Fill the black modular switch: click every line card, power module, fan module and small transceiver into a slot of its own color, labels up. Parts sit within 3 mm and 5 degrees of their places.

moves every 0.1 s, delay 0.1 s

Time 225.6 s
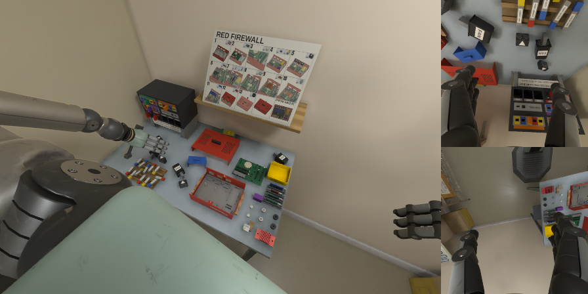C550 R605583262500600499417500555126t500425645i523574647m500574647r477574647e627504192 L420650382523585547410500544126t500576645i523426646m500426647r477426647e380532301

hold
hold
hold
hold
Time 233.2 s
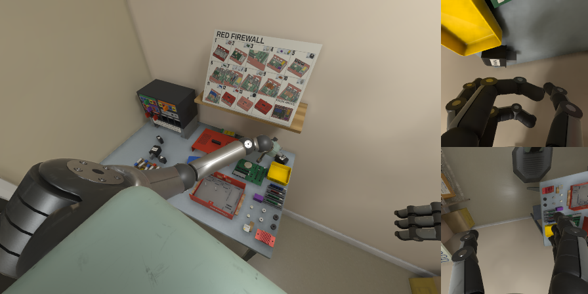C550 R605583262500600499417500555126t500425645i523574647m500574647r477574647e627505191 L578671390550572548436494576107t500562644i523522597m500438647r477522598e469623317

L526513501497502501500
L512516501495501503500
L502514501494500503500
L498509500
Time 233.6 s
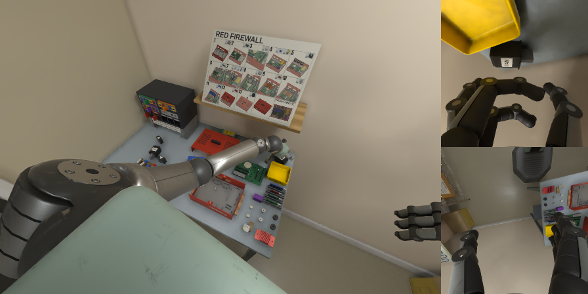C550 R605583261500600499417500555126t500425645i523574647m500574647r477574647e625505191 L587678390548576543438495578107t500562644i523522597m500438647r477522598e482618319

L498503499498500500500
hold
hold
L498499500
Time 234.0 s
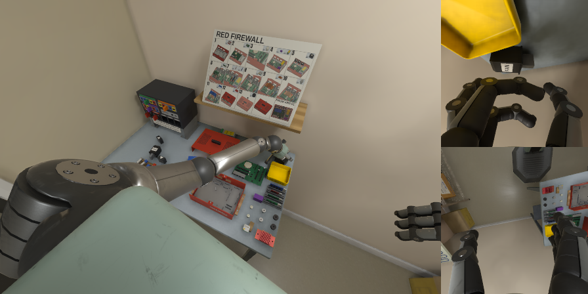C550 R605583261500600499417500555126t500425645i523574647m500574647r477574647e626505191 L588679390548578541438498578107t500562644i523522597m500438647r477522598e485616320

hold
hold
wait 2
L498498499
hold
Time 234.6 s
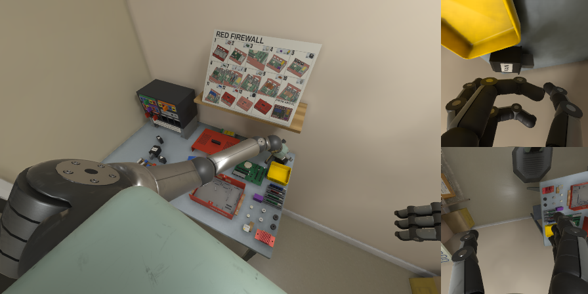C550 R605583261500600499417500555126t500425645i523574647m500574647r477574647e626505191 L588679390548578541438498578107t500562644i523522597m500438647r477522598e485617320

hold
hold
L501506500498499501500
L504513500495498503500
L503516501494498503500
